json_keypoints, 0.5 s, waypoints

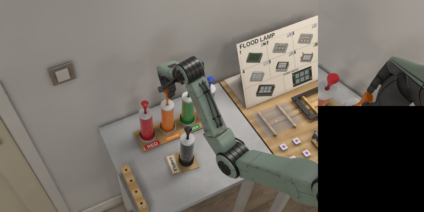R 680 300 259, 4 1 -100, 97 22 4, 13, tips 19 32 149, 21 74 150, 8 54 76, -13 51 67. Camera -217 495 1339, 60 -11 -79, -21 -98 -2
{"arm": {"points": [675.8, 298.5, 378.5, 664.1, 295.8, 258.0, 696.5, 303.2, 259.2], "thumb": [19.4, 31.6, 148.5], "index": [20.9, 74.0, 150.5], "middle": [8.5, 54.0, 75.7], "ring": [-13.4, 51.3, 67.4]}}

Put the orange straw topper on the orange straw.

{"arm": {"points": [675.4, 298.8, 362.5, 670.6, 297.2, 242.2, 690.1, 301.7, 243.0], "thumb": [20.3, 40.7, 146.8], "index": [22.0, 65.8, 148.3], "middle": [8.4, 54.0, 75.6], "ring": [-13.4, 51.4, 67.3]}}
